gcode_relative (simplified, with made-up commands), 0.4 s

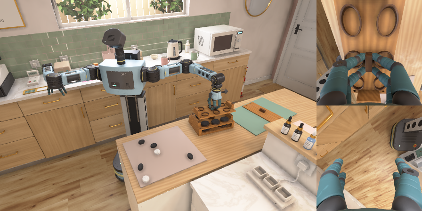R 78 -591 182, 0 0 -100, 0 100 0, 112, tips 19 -66 131, 19 66 131, -19 66 131, -19 -66 131. L 138 676 165, 0 0 -100, 90 43 0, 9, tips 19 12 130, 19 -14 130, -19 -14 130, -19 12 130. Base. Camera 1306 502 916, -83 -16 -54, -17 99 -4

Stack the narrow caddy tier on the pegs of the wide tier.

T2 G91 G1 X0.1 Y-5.2 Z-14.0 A-0.5 B0.3 C0.0 S0.0
